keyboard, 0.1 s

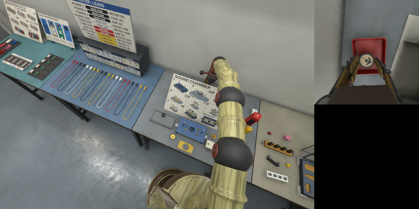R 397 940 659, 0 100 0, -20 0 -98, 54. Base. Camera 986, 0 88 47, 100 0 0

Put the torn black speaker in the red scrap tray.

> f1 x8
